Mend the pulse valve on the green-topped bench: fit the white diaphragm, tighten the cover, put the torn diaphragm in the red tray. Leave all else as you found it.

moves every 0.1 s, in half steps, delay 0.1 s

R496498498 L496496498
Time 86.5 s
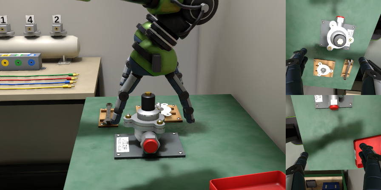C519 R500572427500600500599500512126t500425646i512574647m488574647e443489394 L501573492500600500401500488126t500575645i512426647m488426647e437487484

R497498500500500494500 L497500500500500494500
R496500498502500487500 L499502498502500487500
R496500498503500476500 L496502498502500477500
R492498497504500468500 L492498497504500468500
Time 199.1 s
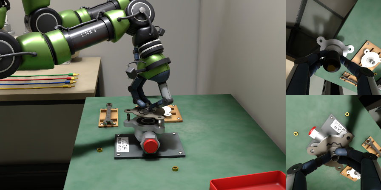C519 R499589481490599509426486566010t500487629i512512630m488515631e416544447 L496586587500600501548500412026t500521644i512478646m488478646e413544560

hold
R496498498
hold
R499496496
R508486485
R521476469
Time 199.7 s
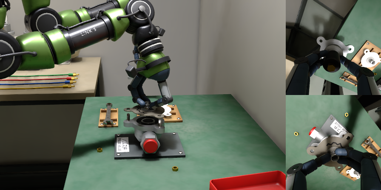C519 R499588481490599509426486566009t500487629i512512630m488515631e416544447 L496586587500600501548500412026t500521644i512478646m488478646e413544560

R544478441
R563486414
R577494393
R582496387500500500500
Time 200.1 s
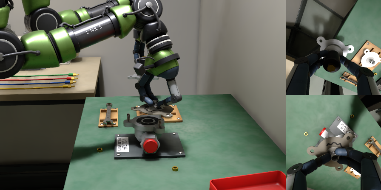C519 R507585471489599509426486566009t500487629i512512630m488515631e421544448 L496586587500600501548500412026t500521644i512478646m488478646e413544560

R583498385
R583498385
R583496385
R583496385
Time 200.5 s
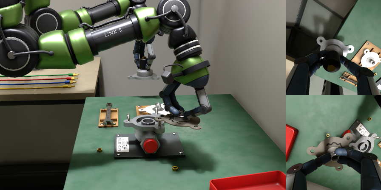C519 R522585452489599510426485566009t500487629i512512630m488515631e432542447 L496586587500600501548500412026t500521644i512478646m488478646e413544560

R583496385
R583496385
R582496387
R582496387
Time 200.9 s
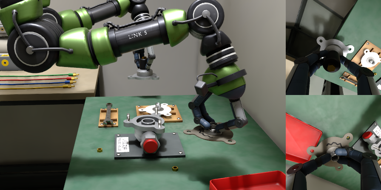C519 R537585433489599510426485566009t500487629i512512630m488515631e446538442 L496586587500600501548500412026t500521644i512478646m488478646e413544560

R582496387
R581498389
R569512406
R553530424
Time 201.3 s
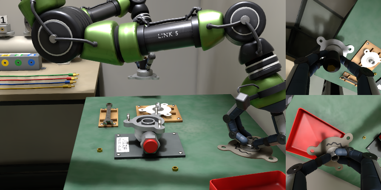C519 R552585414489599510426485566009t500487629i512512630m488515631e461530435 L496586587500600501548501412026t500521644i512478646m488478646e413544560

R530542455
R513540478
R502528496
hold
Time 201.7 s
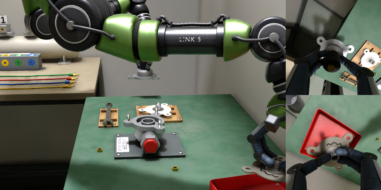C519 R558592406489599510426485566009t500487629i512512630m488515631e466526432 L496586586500600501548501412026t500521644i512478646m488478646e413544560

hold
hold
hold
hold
hold
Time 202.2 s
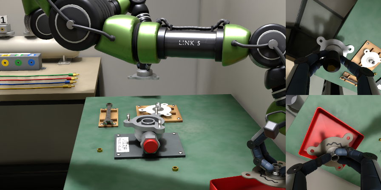C519 R558593406489599509426486566009t500487629i512512630m488515631e466526432 L496586587500600501548501412026t500521644i512478646m488478646e413544560

R497496503
hold
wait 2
R493526504
R488554505
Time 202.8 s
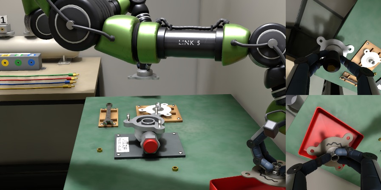C519 R558593406489599509426486566009t500487629i512512630m488515631e466526432 L496586587500600501548501412026t500521644i512478646m488478646e413544560

R488574505
R493574504
R496564501
R496554501
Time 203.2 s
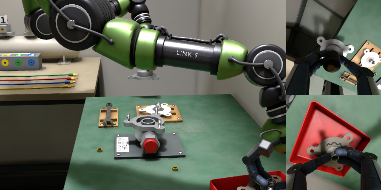C519 R556605407489599509426486566009t500487629i512512630m488515631e468525432 L496586587500600501548501412026t500521644i512478646m488478646e413544560

R497540500
R497528500
R498518501
R498514501t500503498m500496498
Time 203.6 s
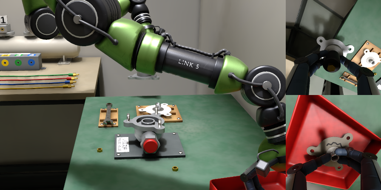C519 R556612407489599509426486566009t500487629i512512630m488515631e470523431 L496586587500600501548501412026t500521644i512478646m488478646e413544560

Rt500501500i500499500m500499500 Lt500477491i500525489
Rt500499500i500501500m500501500
R497498500t500498500i500502500m500502500
Rt500496500i500504500m500503500
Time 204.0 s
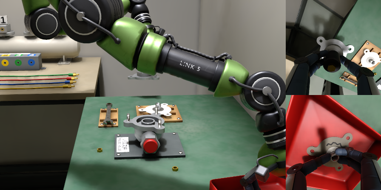C519 R556614407489599509426486566011t500486629i512513630m488516631e471522431 L496586587500600501548501412026t500522645i512479646m488479646e413544560

Rt500495500i500505500m500504500
Rt500491500i500509500m500508500
Rt500493500m500506499
hold
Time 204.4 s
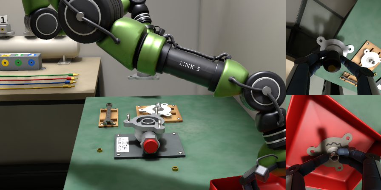C519 R556613407489599509426486566024t500479629i512519630m488521631e471522431 L496586587500600501548501412026t500522645i512479646m488479646e413544560

Rm500501500
hold
hold
R497490500
R497480500
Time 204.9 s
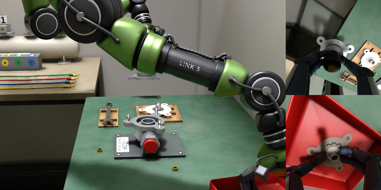C519 R556613407489599509426486566030t500476629i512523630m488523631e471522431 L496586587500600501548501412026t500522645i512479646m488479646e413544560

R497464500
R497448500
R497430500
R495418504
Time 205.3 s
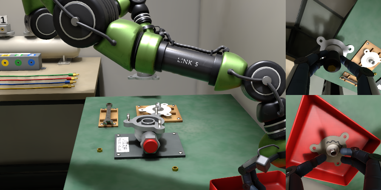C519 R556606407490599509426486566030t500476629i512523630m488523631e467525432 L496586587500600501548501412026t500522645i512479646m488479646e413544560

R490400519
R483390544
R469412583
R455446616
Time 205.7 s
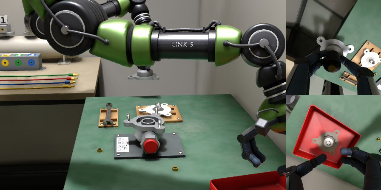C519 R554589413490599509426487566030t500476629i512523630m488523631e461530435 L496586587500600501548501412026t500522645i512479646m488479646e413544560

R446474639
R444484646
R444488646
R444490646
